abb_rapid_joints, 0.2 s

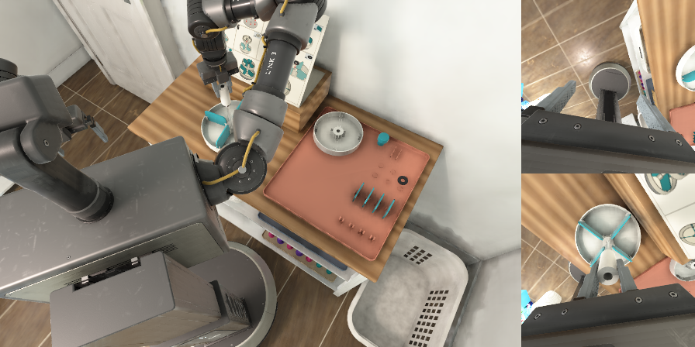R joints 125 43 -124 120 -70 17 -22, 458 -314 245, 0 0 -100, 7 -100 0, 31. L joints 122 18 -94 131 -74 27 -155, 371 110 312, 0 0 -100, 0 -100 0, 110. Torso joints 754. Base. Camera -242 -226 1003, 44 -11 -89, -35 -93 -6
T_ROB_R: MoveAbsJ [124.9,43.0,-123.8,120.1,-70.4,17.4,-21.6], vmax, fine, tool0;
T_ROB_R: g_MoveTo 30.7;
T_ROB_L: MoveAbsJ [122.3,18.5,-94.2,131.1,-73.6,26.9,-154.6], vmax, fine, tool0;
T_ROB_L: g_MoveTo 110.0;
Set_torso [753.6];
Set_base [0.0,0.0,0.0];

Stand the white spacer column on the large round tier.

T_ROB_R: MoveAbsJ [122.8,43.1,-124.0,120.0,-69.4,15.4,-21.6], vmax, fine, tool0;
T_ROB_R: g_MoveTo 1.0;
Set_base [0.2,-0.2,0.0];
